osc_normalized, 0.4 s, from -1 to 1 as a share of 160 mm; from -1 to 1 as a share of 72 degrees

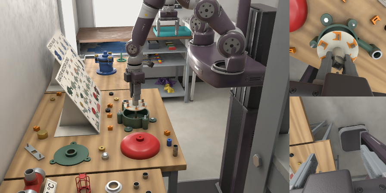R 203 -370 1163, 0 -1 -100, -100 -3 0, 94. L 424 76 992, 1 1 -100, 37 -93 0, 26. Base. Camera 508 1242 1545, -10 -90 -43, -99 11 -1

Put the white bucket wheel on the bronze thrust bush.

[0.000, 0.000, 0.000, 0.000, 0.000, 0.000, -1.00, 0.000, 0.006, -0.024, 0.000, 0.000, 0.000, 0.66, 0.000, 0.000, 0.000]
